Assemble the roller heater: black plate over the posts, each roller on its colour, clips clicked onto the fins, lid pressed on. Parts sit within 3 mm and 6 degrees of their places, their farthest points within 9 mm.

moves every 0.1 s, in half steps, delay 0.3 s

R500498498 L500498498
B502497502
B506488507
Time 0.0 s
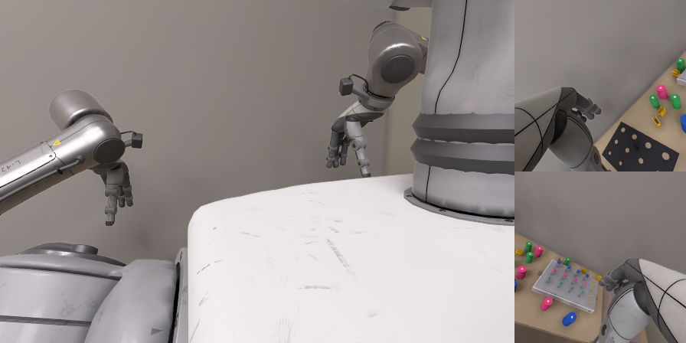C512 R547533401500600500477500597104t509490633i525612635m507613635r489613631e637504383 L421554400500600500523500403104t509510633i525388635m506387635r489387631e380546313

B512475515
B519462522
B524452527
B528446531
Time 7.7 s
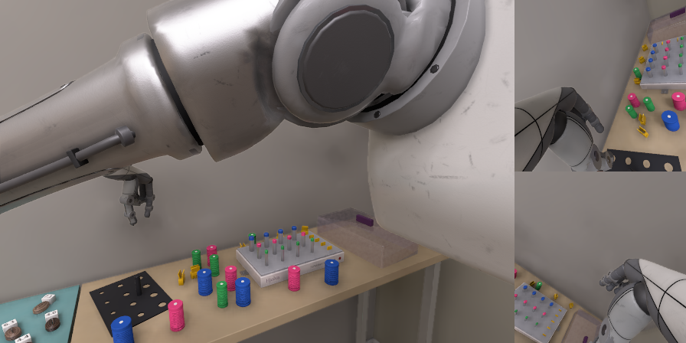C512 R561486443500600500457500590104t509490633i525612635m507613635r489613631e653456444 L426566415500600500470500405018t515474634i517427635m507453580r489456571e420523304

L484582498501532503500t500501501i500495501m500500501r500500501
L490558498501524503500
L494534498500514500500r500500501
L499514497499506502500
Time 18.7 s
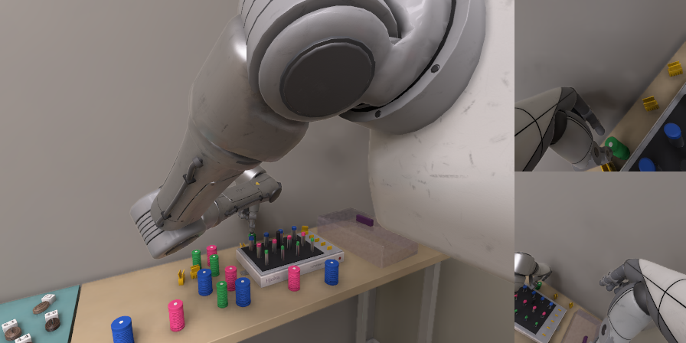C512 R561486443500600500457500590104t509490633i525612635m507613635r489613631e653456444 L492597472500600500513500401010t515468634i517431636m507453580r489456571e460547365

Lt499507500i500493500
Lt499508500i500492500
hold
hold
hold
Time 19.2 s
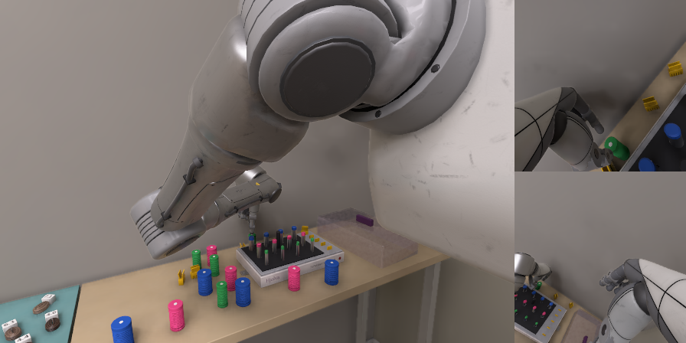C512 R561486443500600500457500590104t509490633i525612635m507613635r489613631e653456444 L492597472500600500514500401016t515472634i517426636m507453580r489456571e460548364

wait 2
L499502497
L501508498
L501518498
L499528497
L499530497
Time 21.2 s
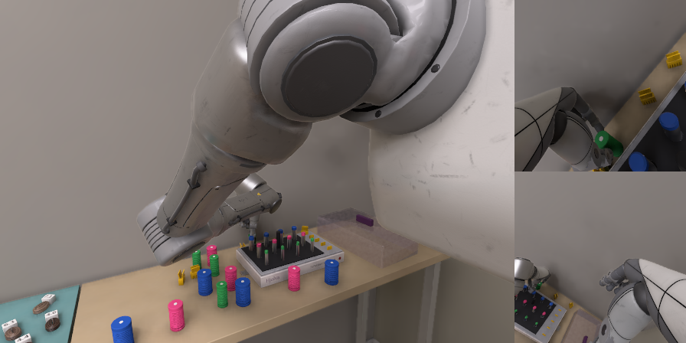C512 R561486443500600500457500590104t509490633i525612635m507613635r489613631e653456444 L493604472500600500514500401014t515470634i517427636m507453580r489456571e463550364

L499452497500504500500t501492497i501508497m500500497r500500498
L501428498500508500500t501488496i502511496r500500497
L505408493500512500500t501488497m500500496r500500497
L515398485500514500500t501488497m500500497r500500497
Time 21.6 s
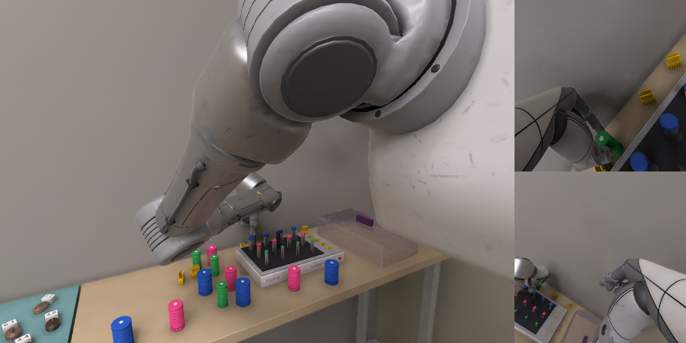C512 R561486443500600500457500590104t509490633i525612635m507613635r489613631e653456444 L492602472500600500513500401011t515468635i516430636m507453580r489456571e462549364

L535408467500516500500t501489497i501511497m500500497r500500497
L556428452498518499500t501489497m500500497r500500497e478476502
L571460436498518499500t501489497m500500497r500500497
L581482429498516499500t500489497m500500497r500499497
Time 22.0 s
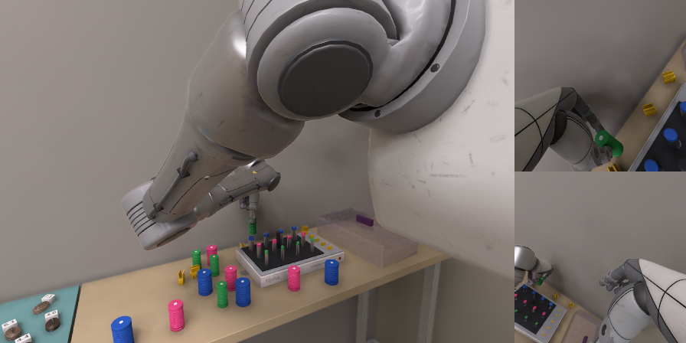C512 R561486443500600500457500590104t509490633i525612635m507613635r489613631e653456444 L494586471500600500506500400009t516467634i517431635m507453576r489456568e456543365

L585498424498514499500t501489497m500500497r500499497
L586506427498514499500t501489497m500500497r500499497
L580512431500514500500t501489497m500500497r500499498
L571514438498512499500t501489497m500499498
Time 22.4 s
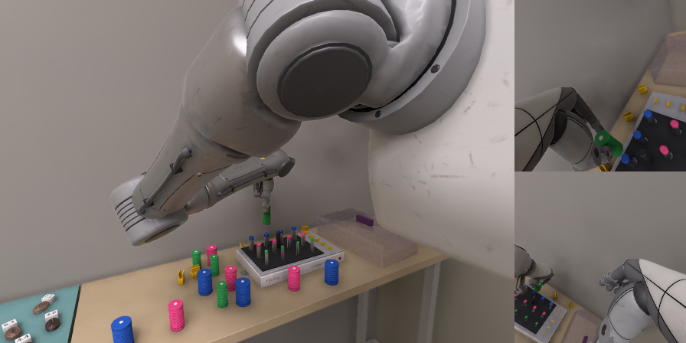C512 R561486443500600500457500590104t509490633i525612635m507613635r489613631e653456444 L507576459500600501494501400009t516467634i517431635m507453572r489456564e453542363

L550516456498508499500t500489497r500498499
L530516473498506499500t500489497m500499499
L512510487t500489497
Lt500489497
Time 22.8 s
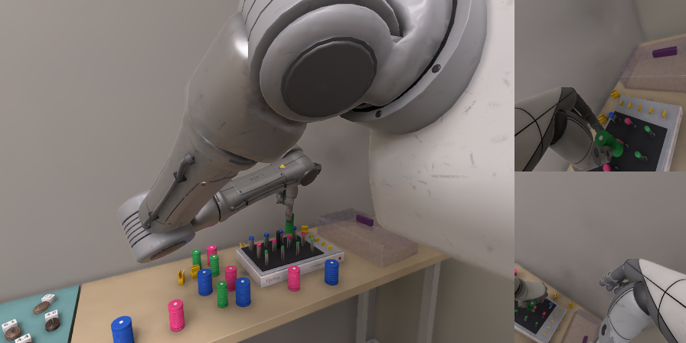C512 R561486443500600500457500590104t509490633i525612635m507613635r489613631e653456444 L523578446499600501486500401009t516467634i516431635m507453569r489455561e457548361

Lt500489497
Lt500489497
L499500497t500489497
L499508497t500489497e496498498
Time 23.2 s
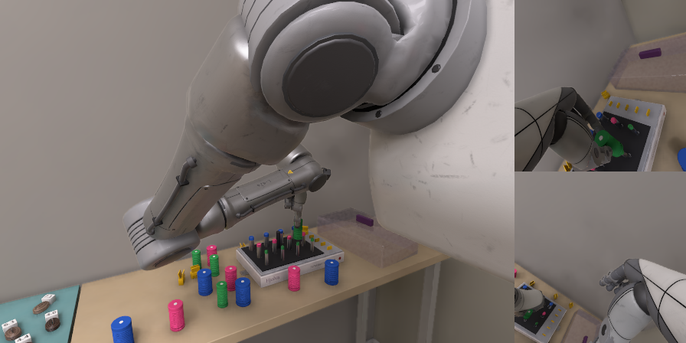C512 R561486443500600500457500590104t509490633i525612635m507613635r489613631e653456444 L527580443500600500483500401010t516467634i516431635m507452568r489453560e458550360

L499522497t500489497
L499538497t500489497
L499550497t500489497
L499546497t500489497
L499532497t500489497
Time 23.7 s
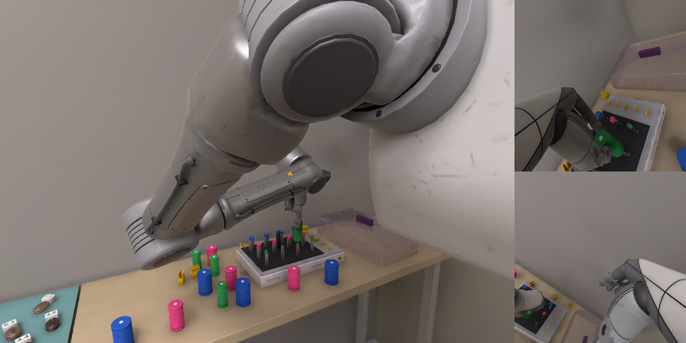C512 R561486443500600500457500590104t509490633i525612635m507613635r489613631e653456444 L527582443500600500483500401010t516467634i516431635m507452568r489453560e458550359

L500516496t500489497
Lt500489497
Lt500489497
Lt500489497
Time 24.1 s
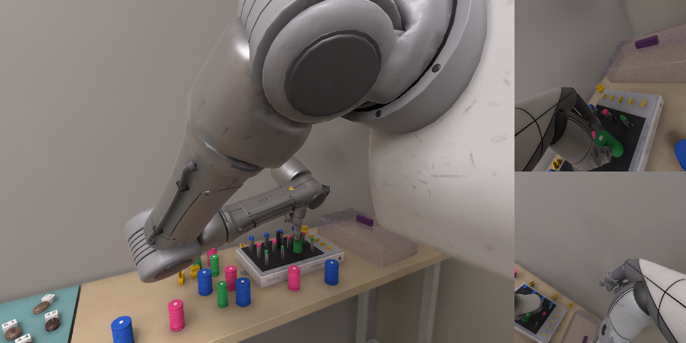C512 R561486443500600500457500590104t509490633i525612635m507613635r489613631e653456444 L527591443500600499483499401010t516467634i516431635m507452568r489453560e460554356

Lt500489497
Lt500489497
L501498498t500489497
Lt500489497
Lt500489497
Lt500489497
Lt499489497
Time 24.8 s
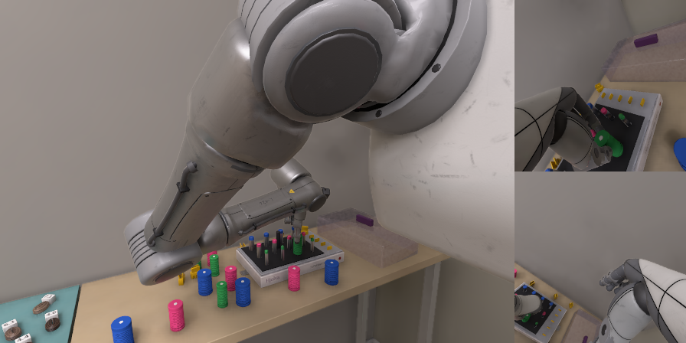C512 R561486443500600500457500590104t509490633i525612635m507613635r489613631e653456444 L527592443500600500483500401010t516467634i516431635m507452568r489453560e460554356

Lt499489497
L499500497t500494499i501506499
L499504497t500499500i500500501
L499508497t500501500i500499500
L501508498
Lt500501500i500499499
L499502497t500501500
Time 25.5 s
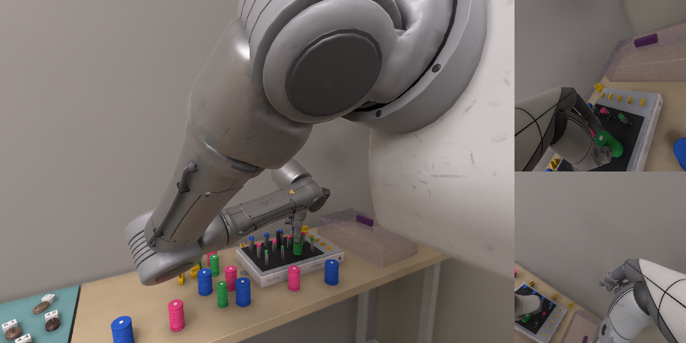C512 R561486443500600500457500590104t509490633i525612635m507613635r489613631e653456444 L527593443500600500483500401011t515468634i516430636m507452568r489453560e460555356

L499498497t499505500i500495500m500500501
L499492497t499509499i500492500m500501506r500502505
L499480497t499510499i500490500
L499466497t499507500m499500506r500501506
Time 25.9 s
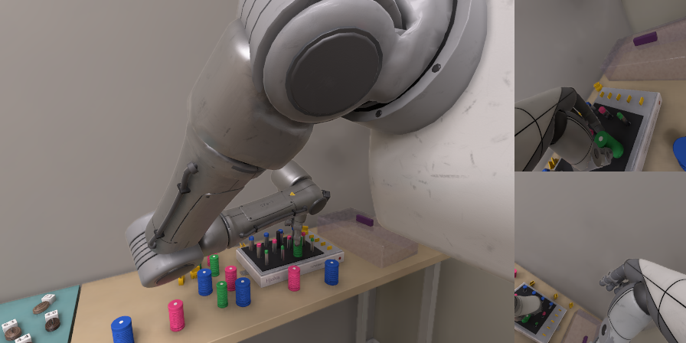C512 R561486443500600500457500590104t509490633i525612635m507613635r489613631e653456444 L527594443500600500483500401014t515470634i516429635m507452568r489453560e460555355

L498446488m499500506r500501506
L495430476m499500506r500501505e475472509
L488436454r500501504
L481460430m500500502r500501502
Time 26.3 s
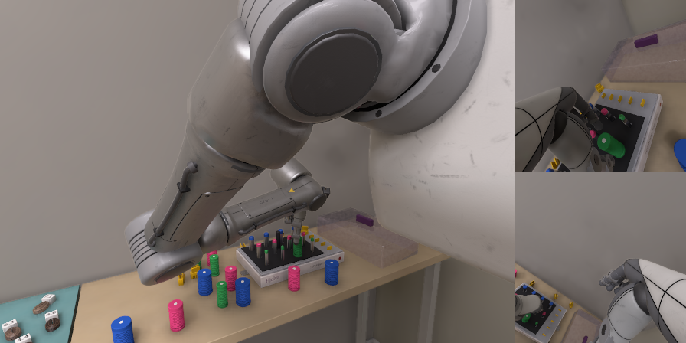C512 R561486443500600500457500590104t509490633i525612635m507613635r489613631e653456444 L527591443500600500483500401028t514480633i516419635m507453574r489455565e460554356

L479498414
L478532411
L482558423
L488574445
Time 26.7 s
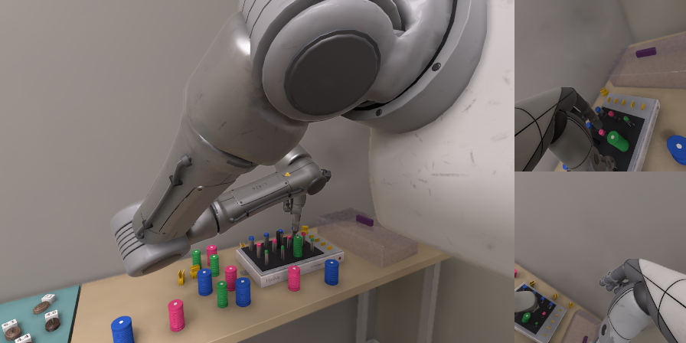C512 R562486443500600500457500590104t509490633i525612635m507613635r489613631e653456444 L525579435500600500483500401030t513481634i516418635m506453579r489456571e454551354

L493570469
L497552486
L500528494
hold
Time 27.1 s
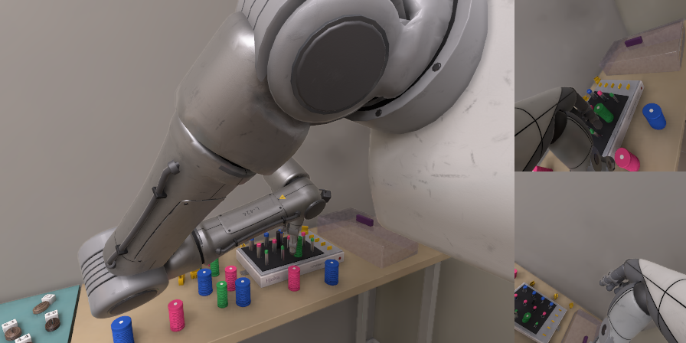C512 R561485443500600500457500590104t509490633i525612635m507613635r489613631e653456444 L521589420500600500483500401030t513481634i516418635m506453580r489457571e451557339

hold
L499498497
hold
L499502497t501496500i500503500
